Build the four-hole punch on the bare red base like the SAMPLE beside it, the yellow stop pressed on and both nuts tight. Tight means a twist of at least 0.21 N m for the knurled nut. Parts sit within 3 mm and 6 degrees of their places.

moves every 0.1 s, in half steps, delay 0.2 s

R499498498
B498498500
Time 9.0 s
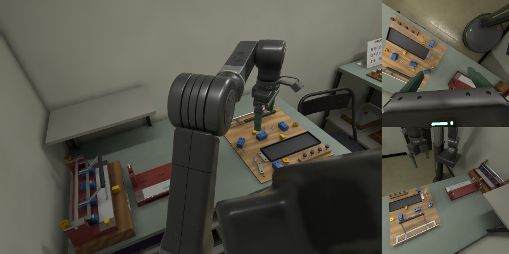C539 R548632414500600500446500416110e498559337

B495491500
R500500500 B489482500
B483473500
B478466500
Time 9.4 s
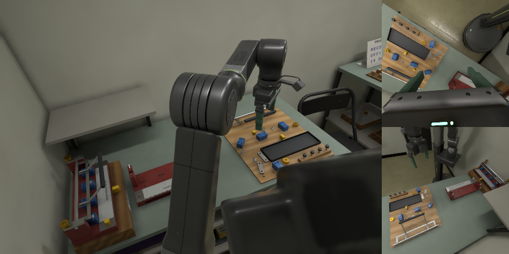C539 R550632415500600500446500416110e499559338

B474459500
B470453501
B467448501
B465444500
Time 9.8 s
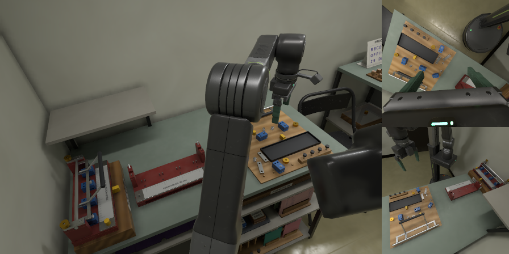C539 R567632423500600500446500416110e514559345

B464442500
B463442500
B463443501
B465445500
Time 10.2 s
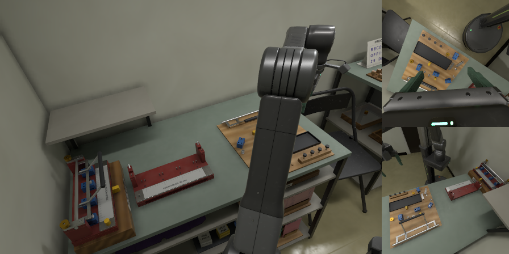C539 R593632436500600500446500416110e539559357

B468449500
B471454500
B474460501
B478466500
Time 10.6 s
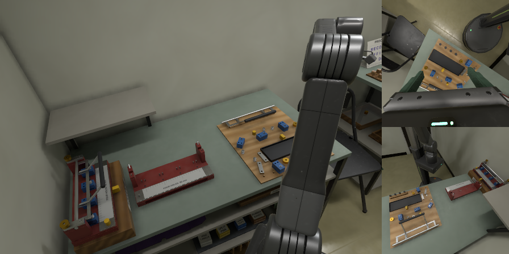C539 R617632447500600500446500416110e564559369

B483474500
B489483500
B495492500
hold
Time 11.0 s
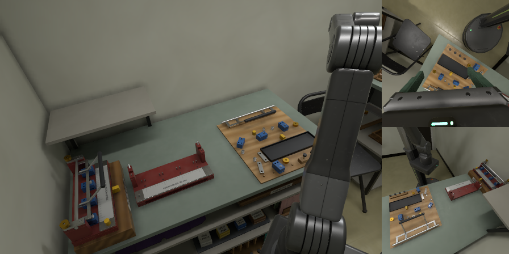C539 R632632454500600500446500416110e580559376

hold
hold
hold
hold
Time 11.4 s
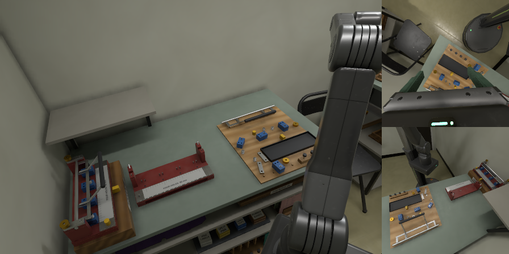C539 R632632454500600500446500416110e582559377

hold
hold
R487516509500502500500
R475536522500506500500
R462556535500512500500
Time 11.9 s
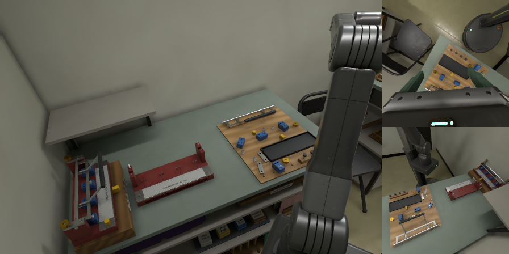C539 R633632455500600500446500416110e583559378

R456568543500518500460
R447580551500524500460
R442590556500528500460
R439594559500530500500
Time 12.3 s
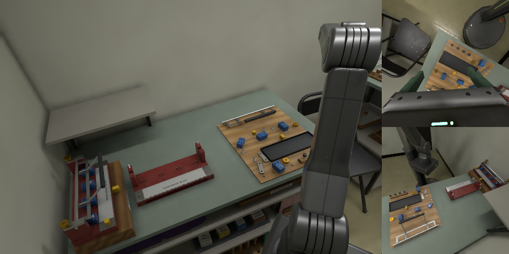C539 R626643461500600500440500420110e581562383

R439596559502532499460
R439596559502532499466
R441594558502532501500
R444592556502530501500
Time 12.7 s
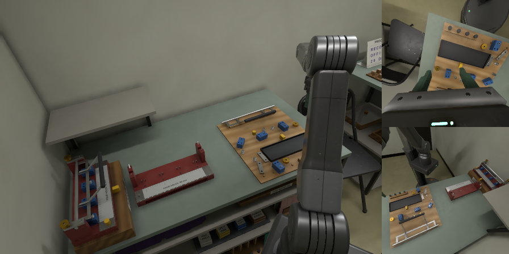C539 R614663474500600500423500436070e578571396

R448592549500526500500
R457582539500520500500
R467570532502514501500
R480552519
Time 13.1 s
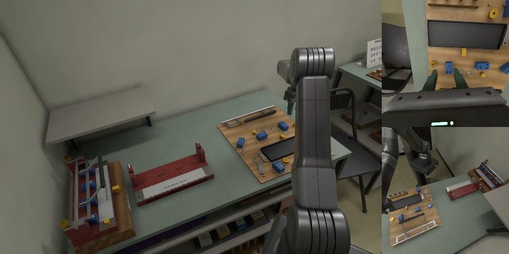C539 R601684486500600500411500454040e573583408

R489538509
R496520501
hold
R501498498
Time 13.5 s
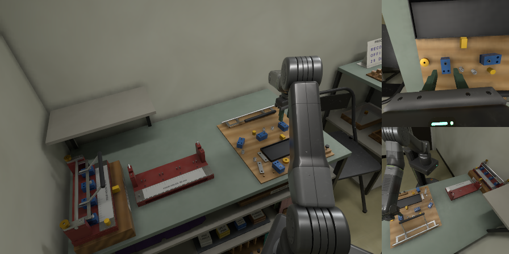C539 R596696492500600500408500460040e571591415

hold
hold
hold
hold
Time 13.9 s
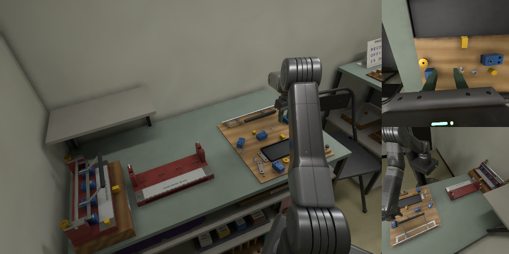C539 R596697492500600500409500460040e571592415

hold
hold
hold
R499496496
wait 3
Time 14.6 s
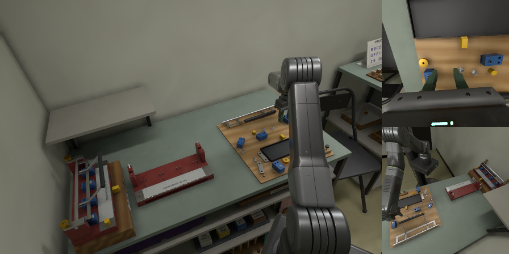C539 R596697491500600500409500460040e571592415

R503480503
R509466511
R522468530500498500500
R534486546500496500500
R535508550500496500500
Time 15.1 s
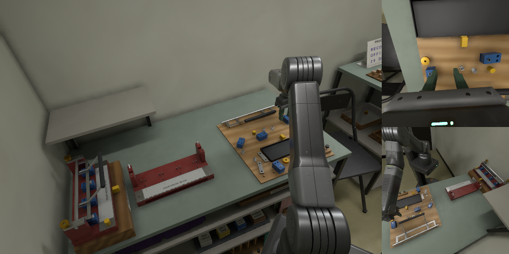C539 R597694493500600500409500460040e571591414

R529522542500496500500
R519528527
R511526512
R503516503
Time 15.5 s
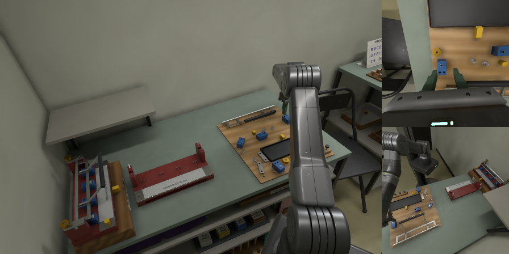C539 R604694503500600500410500457040e575602421

hold
R499498498
hold
R499500498
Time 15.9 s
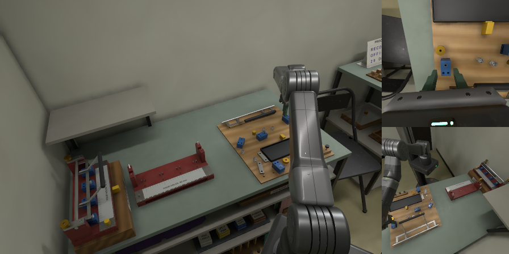C539 R605698505500600500410500457040e576607423

R499510498500504500500
R499522498500508500500
R499530498500508500500
R501530498500506500500
R501526496
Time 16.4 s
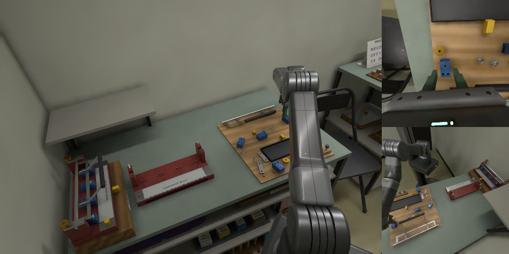C539 R605701505500600500409500459040e576608423

R501518498
R499508498
hold
hold
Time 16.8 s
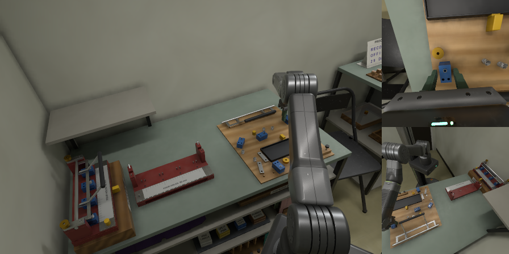C539 R605706504500600500408500462040e576611424

R501498498500500500460
hold
hold
hold
hold
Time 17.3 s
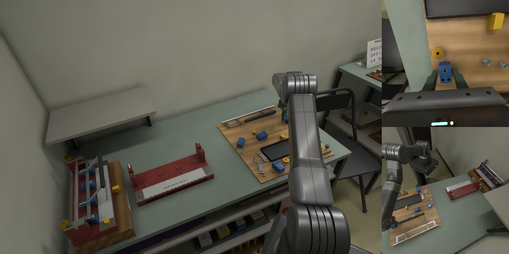C539 R605707504500600500408500462040e576611424

hold
hold
hold
R499476498
R495450494
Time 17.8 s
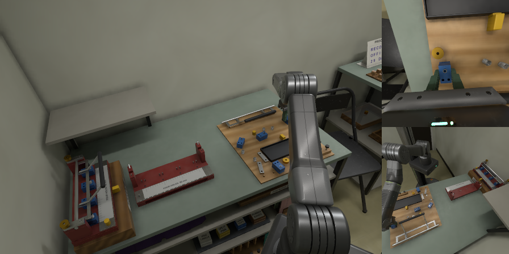C539 R605707504500600500408500462027e576611424

R488422492
R477406485
R459398475
R438400463
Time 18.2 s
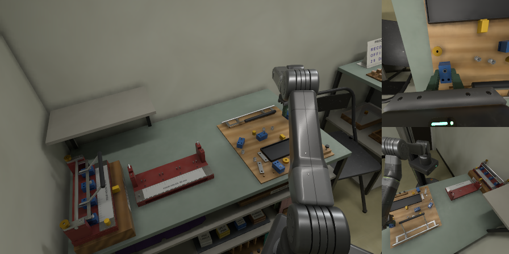C539 R603696504500600500408500462027e575605422

R418414453
R406432445
R399450441
R393464439
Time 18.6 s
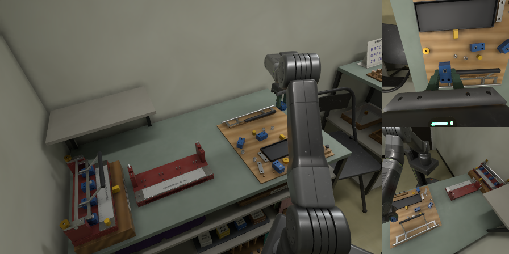C539 R589677495500600500408500462027e568588413

R389476438
R390484436
R390492436500502500500
R388496435
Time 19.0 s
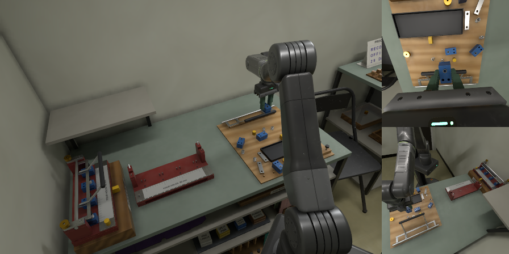C539 R566670483500600500408500462027e557574400

R388500435
R390502436
R390502436
R390502436
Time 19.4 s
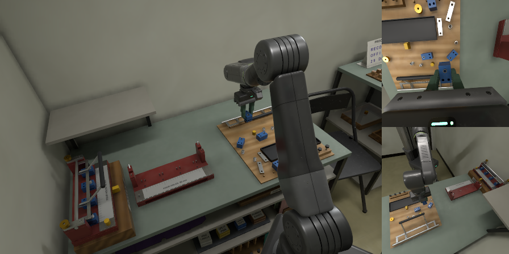C539 R542670469501600500407501463027e546566390

R390502434
R390504436
R390504436
R390504436
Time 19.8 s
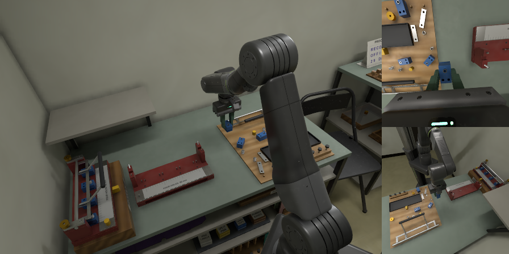C539 R518672456501600500407501463027e536562381

R390504436
R390506434499502502500
R390514434
R394526437
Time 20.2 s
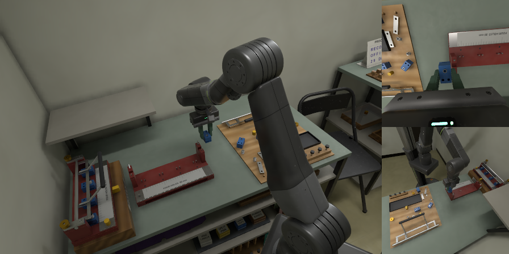C539 R494673442501600500407501463027e526561374

R402542444
R414556451
R438566465
R461566476
